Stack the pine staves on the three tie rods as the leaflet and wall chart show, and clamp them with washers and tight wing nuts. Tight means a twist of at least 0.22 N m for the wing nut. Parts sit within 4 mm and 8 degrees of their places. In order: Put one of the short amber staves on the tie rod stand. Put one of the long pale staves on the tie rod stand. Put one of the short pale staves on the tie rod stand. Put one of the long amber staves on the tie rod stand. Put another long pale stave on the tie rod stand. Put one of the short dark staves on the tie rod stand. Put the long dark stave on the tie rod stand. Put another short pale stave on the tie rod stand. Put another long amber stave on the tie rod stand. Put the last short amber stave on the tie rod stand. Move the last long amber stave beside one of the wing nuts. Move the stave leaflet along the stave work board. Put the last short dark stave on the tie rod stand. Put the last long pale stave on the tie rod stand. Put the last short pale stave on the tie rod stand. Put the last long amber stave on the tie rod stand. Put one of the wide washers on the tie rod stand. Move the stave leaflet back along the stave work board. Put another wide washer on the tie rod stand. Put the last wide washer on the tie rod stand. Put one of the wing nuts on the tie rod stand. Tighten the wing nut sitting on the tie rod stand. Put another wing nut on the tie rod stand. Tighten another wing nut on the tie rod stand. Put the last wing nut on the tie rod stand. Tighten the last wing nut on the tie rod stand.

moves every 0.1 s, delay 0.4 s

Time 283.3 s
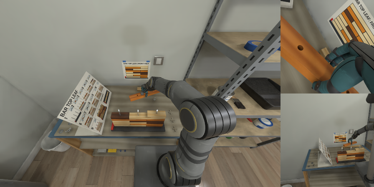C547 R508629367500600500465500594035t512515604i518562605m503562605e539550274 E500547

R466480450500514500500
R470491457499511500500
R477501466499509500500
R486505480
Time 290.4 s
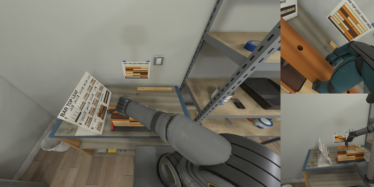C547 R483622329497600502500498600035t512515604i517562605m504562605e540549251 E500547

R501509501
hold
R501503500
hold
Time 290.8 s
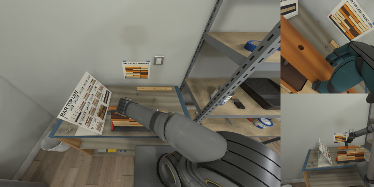C547 R483625329497600502500498600035t513515604i517562605m503562605e540549252 E500547

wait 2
R501498501
R501495501
R501491501
R501489501
hold
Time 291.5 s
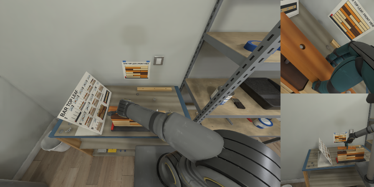C547 R483626329497600502500498600035t513515604i517562605m503562605e539548253 E500547

hold
hold
hold
R501499500
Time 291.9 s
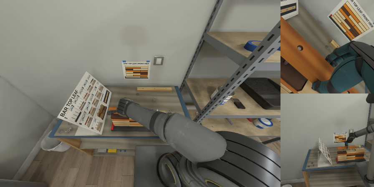C547 R483624329497600502500498600035t513515604i517562605m503562605e540549252 E500547

R501500500499499499500
R501503500
R501506500
R501509501t501522494m501492497
R501509501
hold
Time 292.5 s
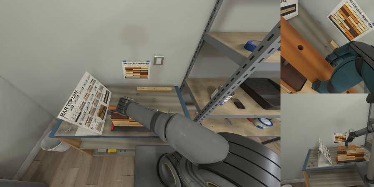C547 R483623329498600501500498600035t513515604i517562606m503562605e540549252 E500547

hold
R501500500
hold
hold
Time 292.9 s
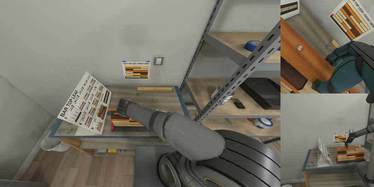C547 R483626329498600501499499600035t513515604i517562606m503562605e539548253 E500547

R500506501
R499512502
R499516502
R499515501
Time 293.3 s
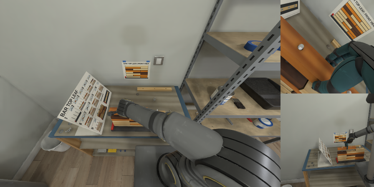C547 R483627329498600501499499600035t513515604i517562606m503562605e539548253 E500547

R500515500
R500514500
R500512501
R500510501
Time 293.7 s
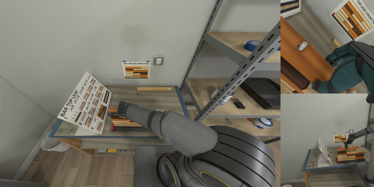C547 R482630329498600501499499600035t512515604i517562605m503562605e538548256 E500547

hold
R500503501
hold
hold
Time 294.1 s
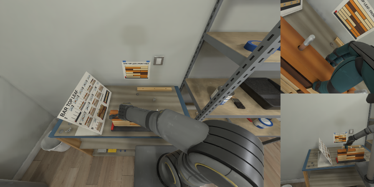C547 R482635329498600501499499600035t512515604i517562605m503562605e537548258 E500547

hold
Rt501511498i500493498m500496499
Rt500501500i500500501m500500501
Rt500499500i500501500m500501500
Rt500499500i500502500m500502500
Rt500498500i500502500m500502500
Rt500498500i500503500m500503500
Rt501493500i500508500m500508500
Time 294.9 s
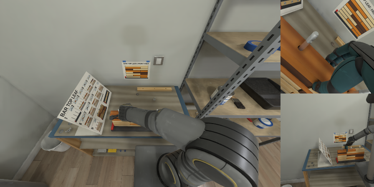C547 R482636329498600501499499600038t511513604i517563606m503564605e537548259 E500547

Ri500508500
hold
Rt501498500
hold
Ri501500499
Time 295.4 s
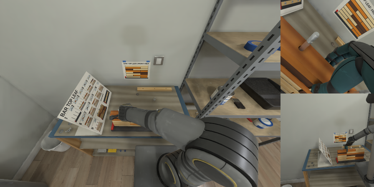C547 R482636329498600501499499600048t512509604i517569606m503569605e537548259 E500547

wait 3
R501486500
R502473502
R510461511
R520459523
R531466536
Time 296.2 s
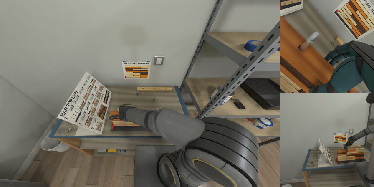C547 R482636329498600501499499600055t513505604i518573605m503572605e537548258 E500547

R538476544
R543487549
R545494552500501499500
R545498552
